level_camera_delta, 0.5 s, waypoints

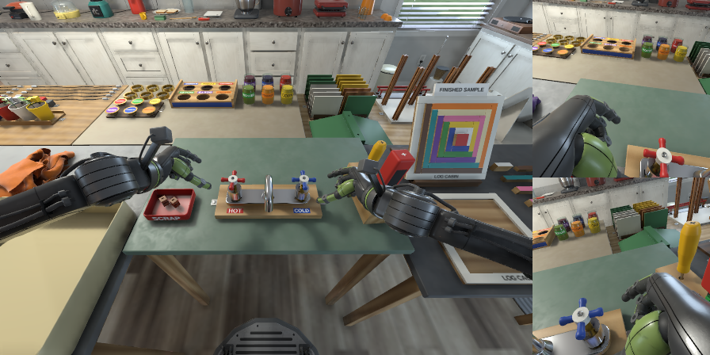R 162 429 352, -62 71 34, 47 0 88, 54, tips 15 -1 125, 15 94 126, 7 43 74, -9 40 66, -21 40 59. L -165 380 361, 57 78 28, 43 1 -90, 55, tips 15 1 125, 15 -95 125, 7 -44 74, -10 -40 66, -21 -39 60. Base. Head 0 48. Camera 1389, 0 74 67, 100 0 0

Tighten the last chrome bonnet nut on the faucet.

R527409508487485473501t500500500i500501500m500500500r500500499l500500500 L489453506492512516500t500501500i500499500m500500499r500499500l500500500 B500500500
